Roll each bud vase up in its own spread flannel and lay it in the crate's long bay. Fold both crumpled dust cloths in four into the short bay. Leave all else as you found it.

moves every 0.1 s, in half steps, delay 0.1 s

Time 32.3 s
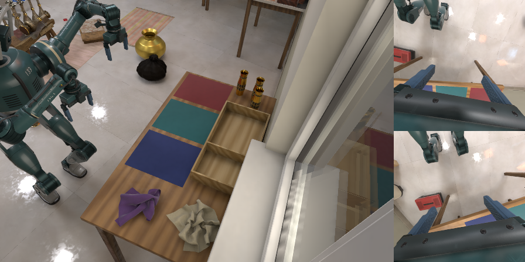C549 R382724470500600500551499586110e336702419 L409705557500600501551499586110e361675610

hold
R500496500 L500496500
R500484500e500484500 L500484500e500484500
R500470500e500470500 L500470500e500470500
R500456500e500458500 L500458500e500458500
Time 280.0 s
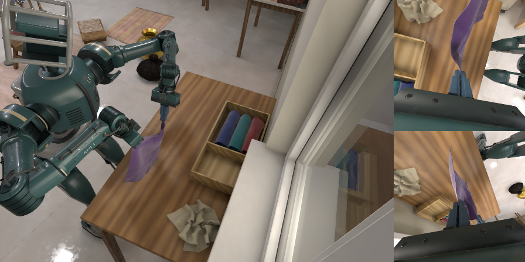C549 R456701413522591534423494564002e398663335 L476712456492596472406502534002e474674542

R503518505505476491500 L504480516522502494500
R503518505505476491500 L503480513522502494500
R503516505504478493500 L501482511520502495500
R503514505504482495500 L502484509516502494500
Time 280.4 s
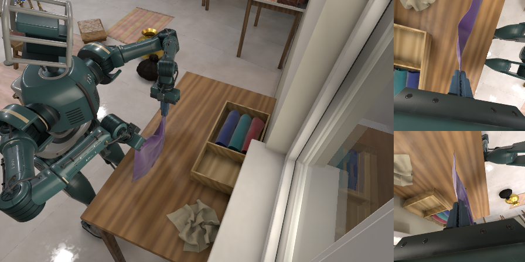C549 R457704414521589540414497551002e397667334 L477708458496599486407501536002e475670538

R503510505504486495500 L502486509514502495500
R503510505504488495500 L500488506512502495500
R501508502503490497500 L501490504509502496500
R502506501501492498500 L501494502507502498500e498482491
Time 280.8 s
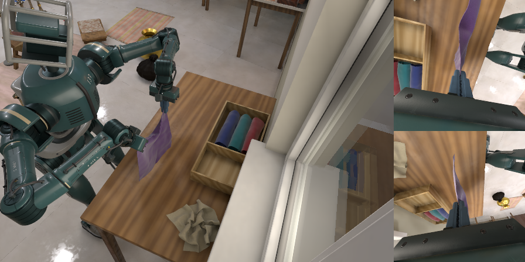C549 R457707415520587546408500540002e397671333 L477705460500600498407501537002e476666533

hold
L499498502
R499500502
hold
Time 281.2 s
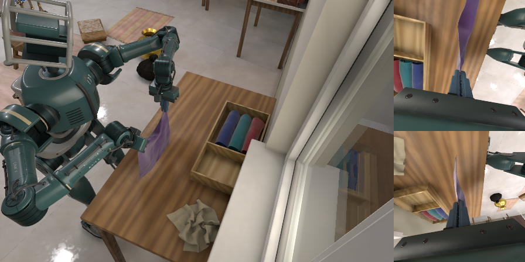C549 R458708415519587546407500538002e398671333 L477704461500600500407500538002e476664533

hold
hold
hold
hold
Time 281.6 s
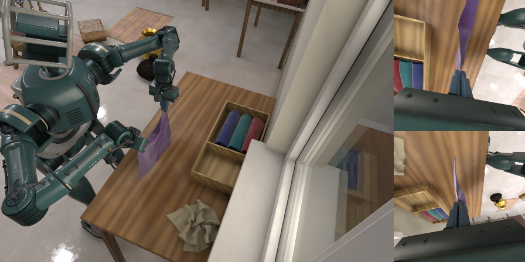C549 R457708415519587546407500538002e398671333 L477704461500600500407500538002e476664533

hold
hold
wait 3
R501504498 L500504500
R502508499 L502508501
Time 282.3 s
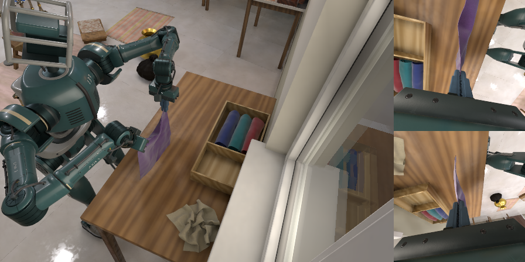C549 R457708415519587546407500538002e398671333 L477704461500600500407500538002e476664533

R504514499 L506514502
R504520499 L510520503
R507524498e502506501 L512524503
R512526495502500501500e502506501 L512526501
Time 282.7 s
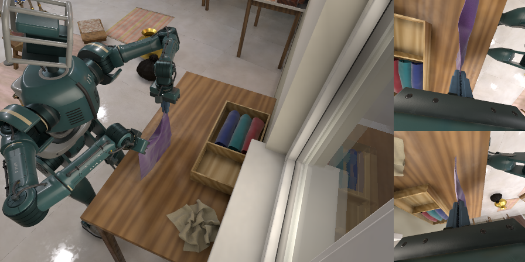C549 R458711415519587546407500538002e398673333 L478708461500600500407500538002e476666534

R516522494 L515524498
R519522493 L520522495
R521520491 L523520492
R522518489 L523518492
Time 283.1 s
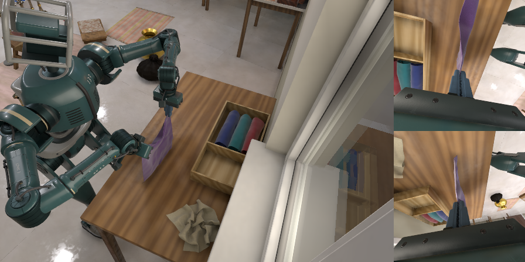C549 R462716413519586547407500538002e399675334 L482713461500600500407500538002e477668533

R522518489 L521518491500500500500
R523520492 L523518490
R523520492 L522518489
R521520491 L521520491
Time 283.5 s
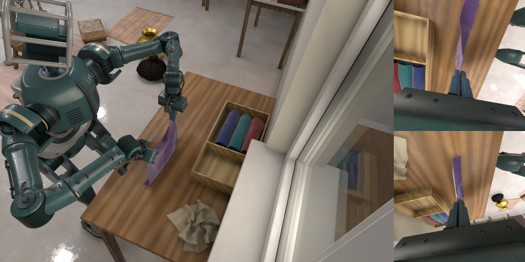C549 R467720411519586547407500538002e401678335 L487717458500600500407500537002e478670531

R519520491 L521520491
R521520491 L521520491
R521522493 L521522493
R521522493 L521522493
